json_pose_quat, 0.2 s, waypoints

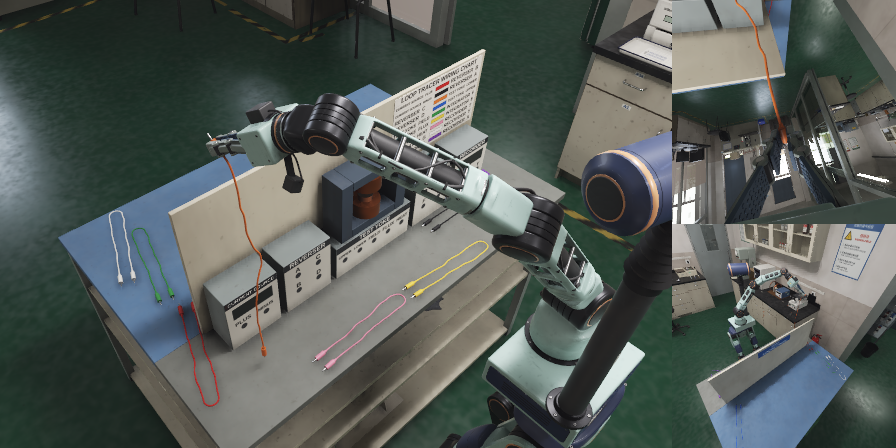R 554 467 1489, 84 19 -50, -21 98 1, 11. Base. Camera -190 854 2096, 53 -47 -70, -66 -75 0
{"arm": {"position": [0.554, 0.467, 1.489], "rotation": [0.495, -0.090, 0.862, 0.055], "gripper": 0.011}, "base": [0.000, 0.000, 0.000]}

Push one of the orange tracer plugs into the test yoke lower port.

{"arm": {"position": [0.553, 0.465, 1.451], "rotation": [0.499, -0.090, 0.860, 0.055], "gripper": 0.000}, "base": [0.000, -0.001, 0.000]}
